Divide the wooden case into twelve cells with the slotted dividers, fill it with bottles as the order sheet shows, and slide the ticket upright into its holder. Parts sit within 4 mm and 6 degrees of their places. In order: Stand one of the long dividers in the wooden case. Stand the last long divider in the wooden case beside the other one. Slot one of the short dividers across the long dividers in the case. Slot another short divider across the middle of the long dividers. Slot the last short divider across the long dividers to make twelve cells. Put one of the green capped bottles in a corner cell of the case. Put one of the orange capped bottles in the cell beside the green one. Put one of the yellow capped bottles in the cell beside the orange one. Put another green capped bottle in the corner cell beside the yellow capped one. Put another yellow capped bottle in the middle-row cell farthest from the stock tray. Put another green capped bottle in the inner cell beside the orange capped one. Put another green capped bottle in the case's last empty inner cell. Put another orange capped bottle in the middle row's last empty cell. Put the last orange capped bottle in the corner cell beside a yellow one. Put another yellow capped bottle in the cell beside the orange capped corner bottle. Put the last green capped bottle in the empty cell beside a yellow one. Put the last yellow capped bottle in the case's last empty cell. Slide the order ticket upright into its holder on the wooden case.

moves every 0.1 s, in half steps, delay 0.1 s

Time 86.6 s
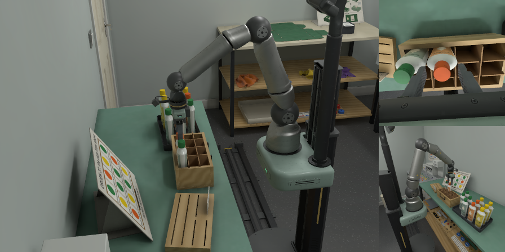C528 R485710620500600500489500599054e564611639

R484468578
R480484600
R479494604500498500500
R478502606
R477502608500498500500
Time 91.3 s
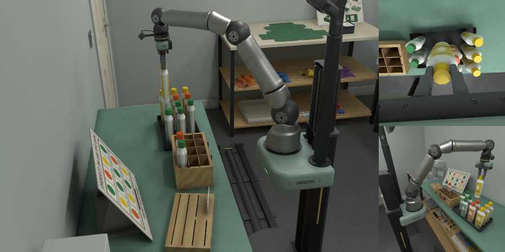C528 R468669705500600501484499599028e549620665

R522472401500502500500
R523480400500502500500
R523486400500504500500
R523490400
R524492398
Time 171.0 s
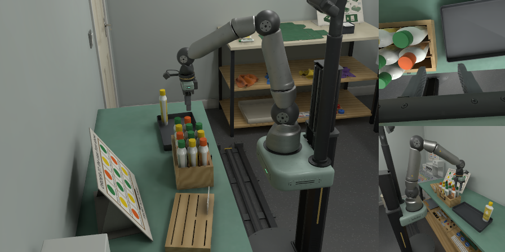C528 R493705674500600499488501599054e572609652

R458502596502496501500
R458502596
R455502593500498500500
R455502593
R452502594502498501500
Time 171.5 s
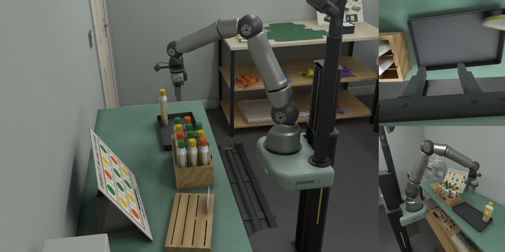C528 R481705701500600499486501599054e558616664

R450502593
R450502590502498501500
R450502590500498500500
R452502587500498500500
R463502572502498501500
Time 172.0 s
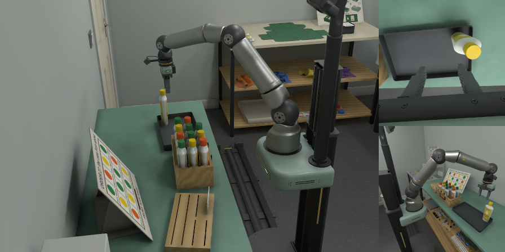C528 R467705726500600499484501599054e543630679

R475502549
R488500523
hold
hold
R497520500
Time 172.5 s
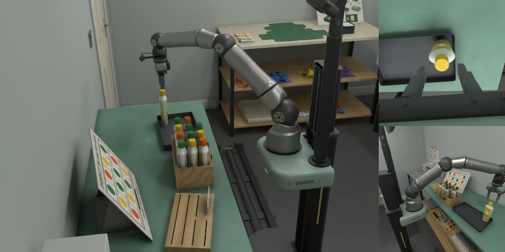C528 R462706737500600500483500599054e536640686

R497540500500498500500
R498548499
R500540500
R500526500
hold
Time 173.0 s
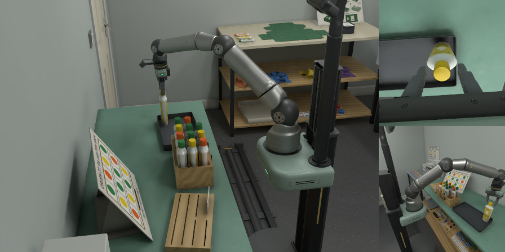C528 R461715737500600500482500598054e535642687

hold
R500498500500500500460
R500500500500500500460
R500500500500500500460
R500500500500500500490
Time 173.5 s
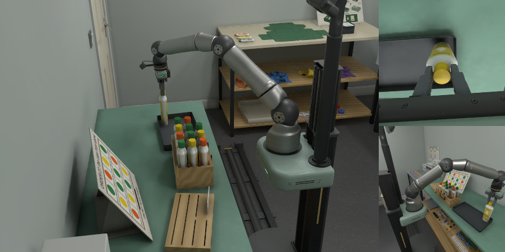C528 R461716737500600500482500598028e535642687

R500500500500500500490
R500500500500500500490
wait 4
R500482500
R500460500
R500430500
R500410500
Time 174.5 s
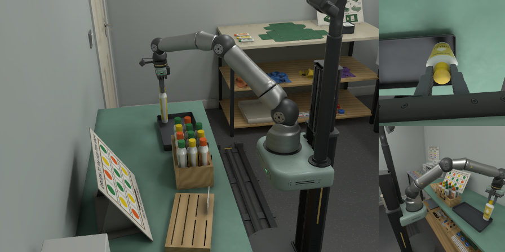C528 R461710737500600500482500598028e535641687

R500402500
R501400498
R505400486500502500500
R512402467
R522412444500502500500
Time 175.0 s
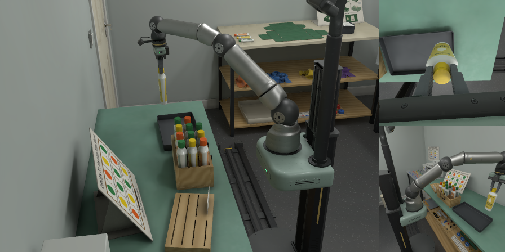C528 R462683735500600500483500599028e536640686

R529428424500502500500
R535444411500502500500
R537456405500502500500
R539466402500504500500
R543474400
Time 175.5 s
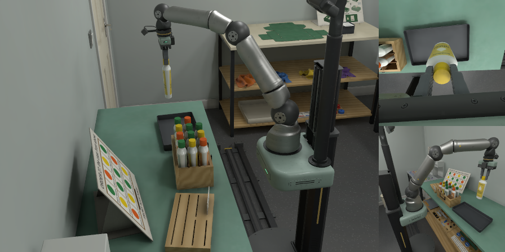C528 R471667713500600500485500599028e548623671

R547478401
R549482402498502499500
R551486403498504499500
R554490405
R559490405500502500500
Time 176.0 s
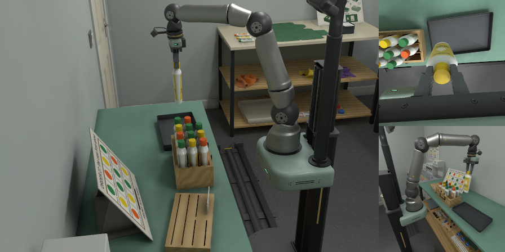C528 R485662686500600500488500599028e567611655

R559492405
R558496406501502498500
R556498412500504497500
R547496428
R531496448
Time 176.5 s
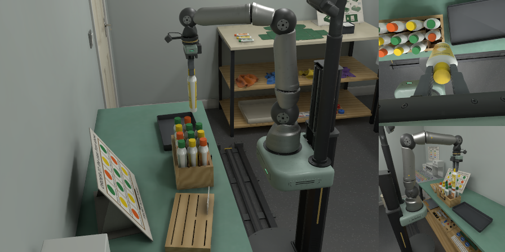C528 R501661661500600500490500599028e588606644

R515498474
hold
R500500500
hold
R500502500
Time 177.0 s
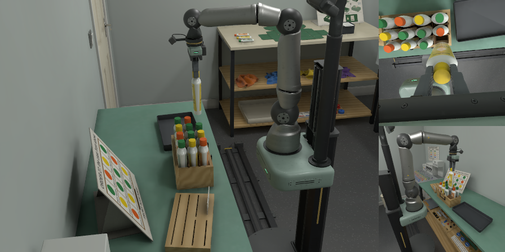C528 R504661655501600500490500600028e593606642

R500518500500500503500
R498540499500498503500
R498566499
R500586500
R502590501
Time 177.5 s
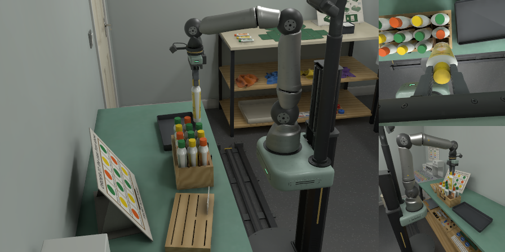C528 R503673655499600500489500599028e593606642

R503582500
R500570500
R500560500
R500564500
R500572500
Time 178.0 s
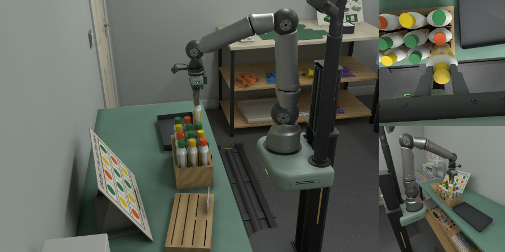C528 R504694655499600500489500599028e589606643

R500574500
R501570498
R501554498
R502536501
R502518501
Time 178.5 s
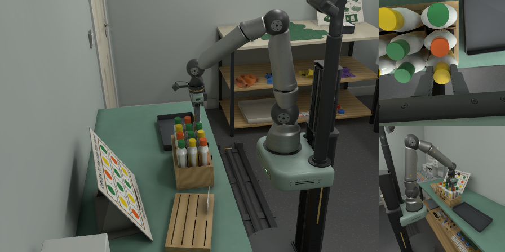C528 R504712655499600500489500599028e582607645

hold
hold
R500500500500500500526
hold
hold
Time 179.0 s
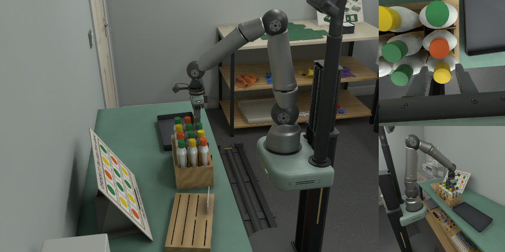C528 R504714655499600500489500599054e580607646

hold
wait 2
R500476500
R501454496500496500470
R502454467500484500500
R504468435500472500500
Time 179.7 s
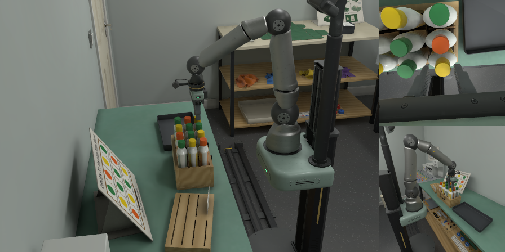C528 R504707654499600500487500599027e583607645

R504484418500466500500
R507494415500464500500
R505500414500464500500
R505500414498464499500
R505500414498466499500
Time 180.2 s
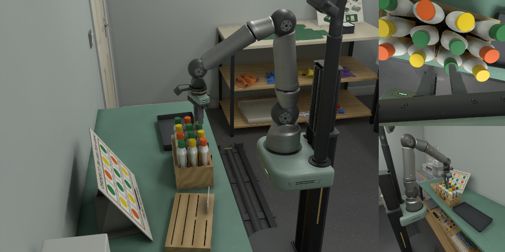C528 R505704632499600500455499589024e587606642

R507500415500466500500
R508500413500464500500
R505502414498464499500
R505502414498464499500
R505500414499464502500
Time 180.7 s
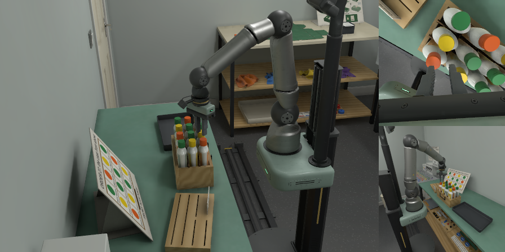C528 R507704608500600500428500570024e583607640

R507500415499464502500
R505500414500466500500
R505502414500466500500e456508492
R507502415498464499500
R505500416498464499500
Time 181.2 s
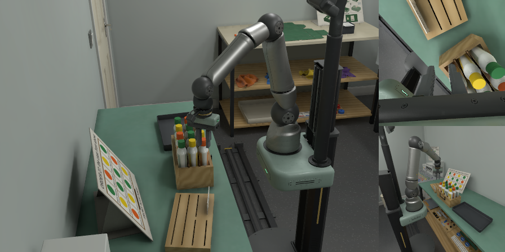C528 R509704584500600500409500541024e574608637

R506502412500464500500
R507512415500466500500
R505528424500468500500
R503560452499480502500
R500588483
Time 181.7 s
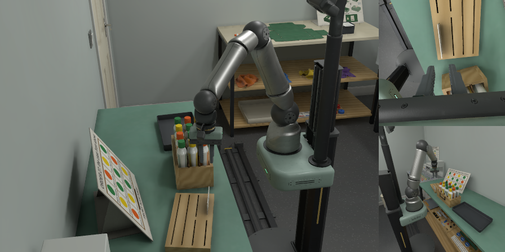C528 R511709562500600500401500511024e560613630

R500600500
R499598502
R502578501
R502554501
R502528501
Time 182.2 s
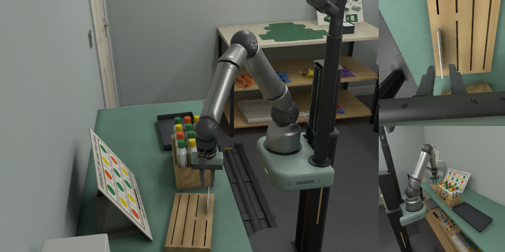C528 R511733561500600500400500510024e549620624

hold
R500500500
hold
R498502499
R497510490500500497500
R496520482
